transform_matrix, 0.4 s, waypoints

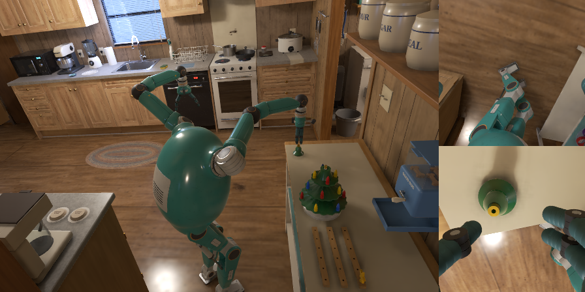R 617 -112 131, -1 0 -100, -77 -64 1, 56, tips 0 -37 145, 12 36 146, -12 36 147. L 237 525 270, 0 0 -100, 89 -46 0, 126, tips 0 75 145, 12 -74 147, -12 -74 147. Base. Camera -457 -1080 1000, 41 74 -53, 83 -55 -12
right matrix: 0.643 -0.766 -0.007 0.617 -0.766 -0.643 -0.004 -0.112 -0.001 0.008 -1.000 0.131; gripper: 0.056; thumb: 0.000 -0.037 0.145; index: 0.012 0.036 0.146; middle: -0.012 0.036 0.147
left matrix: 0.456 0.890 -0.003 0.237 0.890 -0.456 0.001 0.525 0.000 -0.003 -1.000 0.270; gripper: 0.126; thumb: 0.000 0.075 0.145; index: 0.012 -0.074 0.147; middle: -0.012 -0.074 0.147
base: 0.000 0.000 0.000

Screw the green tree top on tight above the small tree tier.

right matrix: 0.642 -0.767 0.001 0.635 -0.767 -0.642 -0.005 -0.091 0.005 0.003 -1.000 0.096
left matrix: 0.458 0.889 -0.002 0.237 0.889 -0.458 -0.006 0.525 -0.006 0.001 -1.000 0.270
